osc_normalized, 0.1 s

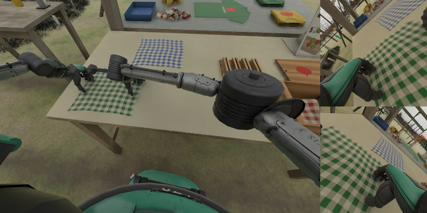R 500 229 20, 0 1 -100, 100 7 0, 62, tips 15 8 124, 21 85 125, 4 86 125, -13 85 122, -28 88 109. L 479 462 18, -1 0 -100, -100 -7 1, 62, tips 15 -8 124, 21 -85 126, 4 -85 125, -13 -86 122, -28 -88 109. Base. Head 11 49. Camera 134 16 452, 54 13 -83, 20 -98 -3

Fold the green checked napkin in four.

[-0.001, 0.003, -0.006, 0.000, 0.000, 0.000, -0.30, 0.000, 0.000, 0.000, 0.000, 0.000, 0.000, 0.000, 0.000, 0.000, 0.000, 0.000, 0.000, 0.000, 0.000, 0.000, 0.000, 0.000, -0.006, 0.000, 0.000, 0.000, -0.29, 0.000, 0.000, 0.000, 0.000, 0.000, 0.000, 0.000, 0.000, 0.000, 0.000, 0.000, 0.000, 0.000, 0.000, 0.000, 0.000, 0.000, 0.000, 0.000, 0.000]
